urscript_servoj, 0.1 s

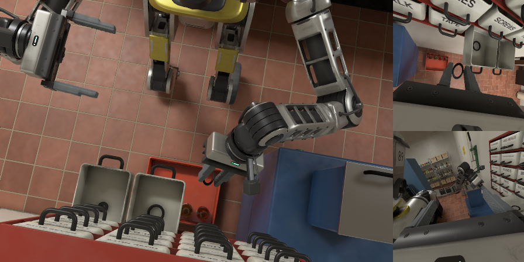R joints 47 31 6 123 -65 82 -5, 333 -120 555, 6 100 -7, 99 -7 -7, 110. L joints 68 33 -38 111 -114 101 57, 495 115 394, 48 -33 -81, -11 -94 32, 27. Torso joints 418. Camera 530 82 1206, -16 -2 -99, -18 98 1
servoj([0.8270, 0.5346, 0.1101, 2.1532, -1.1381, 1.4261, -0.0952]) # right
rq_move(0) # right
servoj([1.1889, 0.5730, -0.6659, 1.9347, -1.9971, 1.7599, 0.9996]) # left
rq_move(193) # left
set_torso([0.418])

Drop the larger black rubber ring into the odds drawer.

servoj([0.8287, 0.5352, 0.1104, 2.1512, -1.1365, 1.4267, -0.0949]) # right
servoj([1.3468, 0.4489, -0.8132, 1.8374, -2.0504, 1.7568, 1.0602]) # left
rq_move(195) # left
